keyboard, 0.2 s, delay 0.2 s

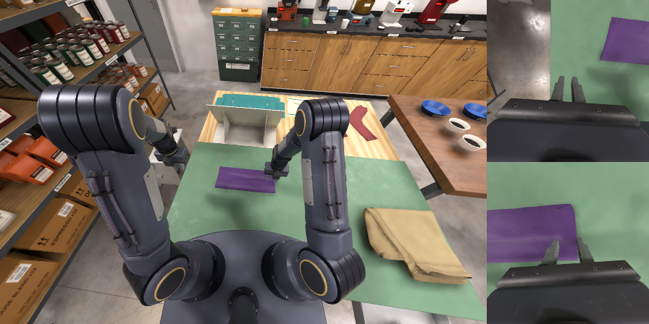R 153 751 414, -5 100 0, 99 5 -10, 35. L -278 598 386, 0 100 0, 99 0 -10, 14. Base. Head 0 55. Camera 1590, 0 82 57, 100 0 0

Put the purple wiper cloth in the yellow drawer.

R> d2 f5 w1
